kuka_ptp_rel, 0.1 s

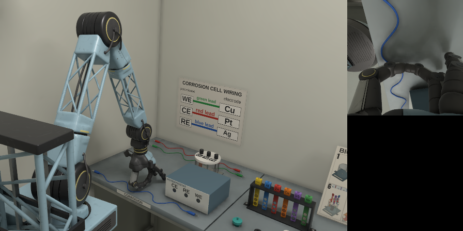R joints -13 26 -13 134 14 14 3, 546 2 817, 12 -3 -99, 96 -25 13, 0, tips 0 -11 157, 30 105 171, 0 5 159, -30 105 171. Torso joints 434. Base. Camera -601 -666 1597, 86 40 -31, 44 -90 5

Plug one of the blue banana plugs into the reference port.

PTP_REL {A1 -3.55, A2 0.50, A3 -1.86, A4 -1.19, A5 0.52, A6 1.22, A7 3.90}
GRIP(0.5)
SET_thumb({thumb_x 0.0, thumb_y -3.0, thumb_z 2.0})
SET_index({index_x 0.0, index_y -1.9, index_z 1.2})
SET_middle({middle_x 0.0, middle_y 4.0, middle_z 4.0})
SET_ring({ring_x 0.0, ring_y -1.9, ring_z 1.2})
